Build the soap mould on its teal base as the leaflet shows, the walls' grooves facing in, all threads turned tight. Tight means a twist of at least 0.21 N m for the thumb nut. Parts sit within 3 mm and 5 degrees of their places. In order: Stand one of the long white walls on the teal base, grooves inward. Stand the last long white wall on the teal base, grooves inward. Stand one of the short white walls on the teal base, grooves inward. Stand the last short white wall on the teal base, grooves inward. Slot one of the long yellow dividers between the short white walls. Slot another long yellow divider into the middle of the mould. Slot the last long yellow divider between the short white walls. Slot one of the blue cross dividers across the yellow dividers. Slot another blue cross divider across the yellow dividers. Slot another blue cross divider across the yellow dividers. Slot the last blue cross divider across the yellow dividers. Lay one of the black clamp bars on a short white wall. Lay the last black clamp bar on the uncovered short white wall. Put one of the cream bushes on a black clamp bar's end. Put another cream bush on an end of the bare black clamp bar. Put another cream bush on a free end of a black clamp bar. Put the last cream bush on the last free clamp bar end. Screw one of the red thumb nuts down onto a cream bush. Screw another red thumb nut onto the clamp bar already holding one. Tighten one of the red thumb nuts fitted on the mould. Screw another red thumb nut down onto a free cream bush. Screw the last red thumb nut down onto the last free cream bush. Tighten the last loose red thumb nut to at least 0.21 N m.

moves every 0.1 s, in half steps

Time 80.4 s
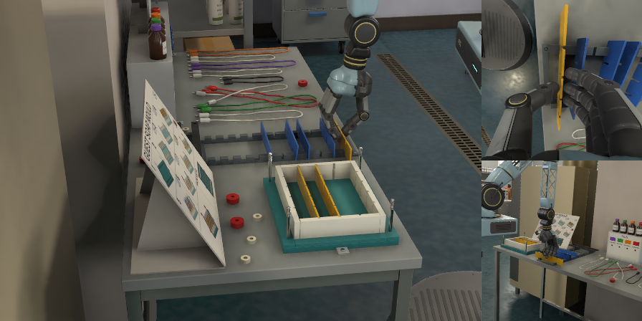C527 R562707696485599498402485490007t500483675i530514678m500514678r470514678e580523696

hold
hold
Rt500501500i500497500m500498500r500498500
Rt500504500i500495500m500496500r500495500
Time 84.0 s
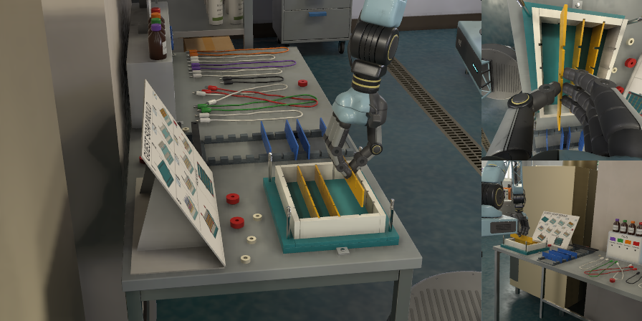C527 R555689607485599496402485489000t500488675i530509678m500509678r470509678e602515641

hold
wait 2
R501506498499502497500
R499514497
R499514497
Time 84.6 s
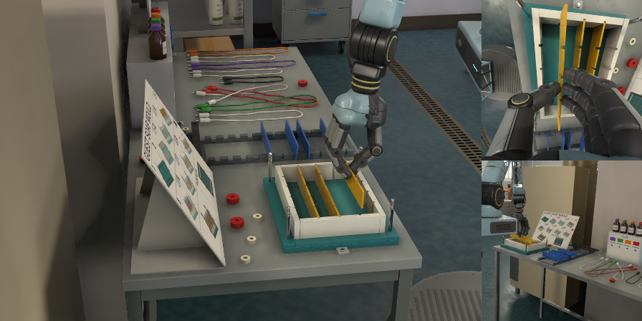C527 R554690607486599496401486490000t500488675i530509678m500509678r470509678e600516641

R501510498
R500504500
R496502500
R491500500
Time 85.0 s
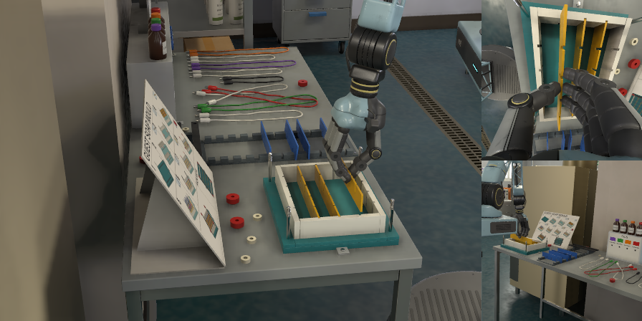C527 R554692606486599496401486490000t500488675i530509678m500509678r470509678e599517640

hold
R499502502
R505506503500498500500
R505508503
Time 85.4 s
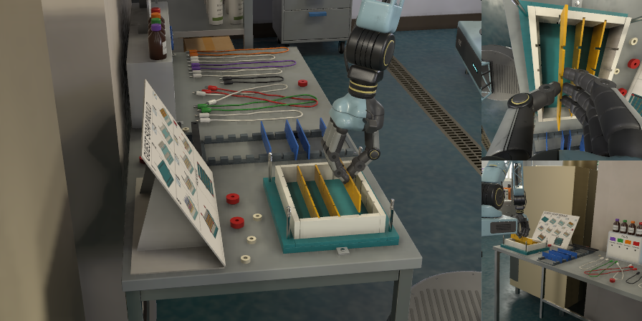C527 R554692606486599495401486490000t500488675i530509678m500509678r470509678e599518640

R506508501500498500500
R500504500500500500500
R497502501500502500500
R494500499500504500500
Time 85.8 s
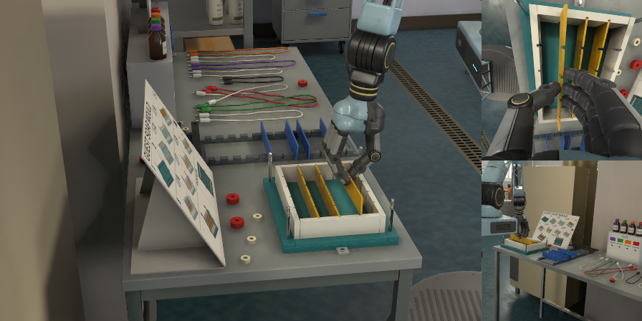C527 R554693606486599496402486490000t500488675i530509678m500509678r470509678e598519640

R496502500500504500500
R498502499502502501500
R503502499504498502500
R504502497504498500500
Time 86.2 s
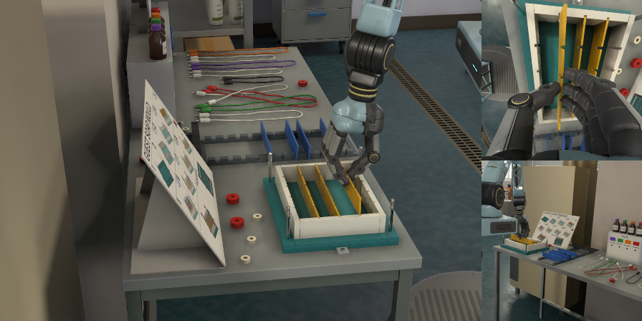C527 R553694606486599496401486491000t500488675i530509678m500509678r470509678e599519638

R503504499
R500502500502500501500
hold
hold
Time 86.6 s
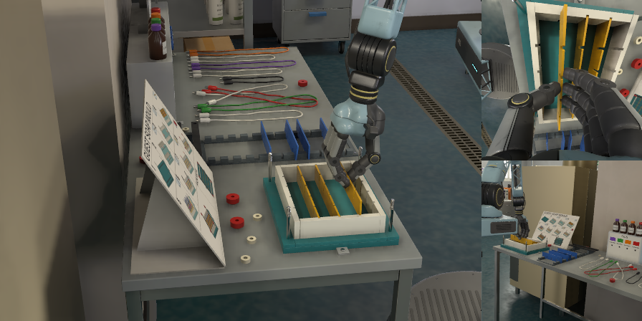C527 R554694606486599498402486490000t500488675i530509678m500509678r470509678e600519636

hold
hold
R500500500
R500506500
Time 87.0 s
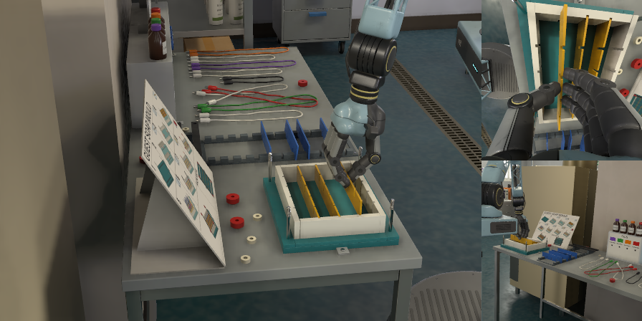C527 R554694606486599498402486490000t500488675i530509678m500509678r470509678e600520636

R499514502
R499524502
R500530500
R500532500
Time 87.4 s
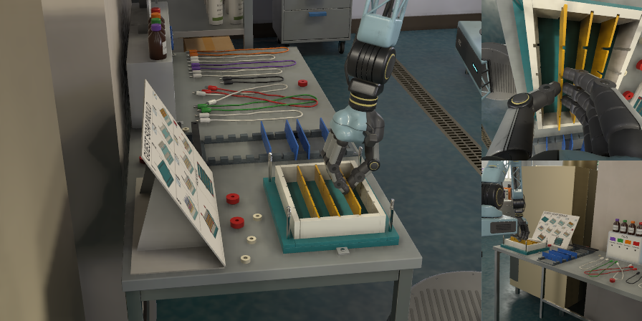C527 R554699606486599498401486490000t500488675i530509678m500509678r470509678e598522633

R500526500
R502518501
R502510501
hold
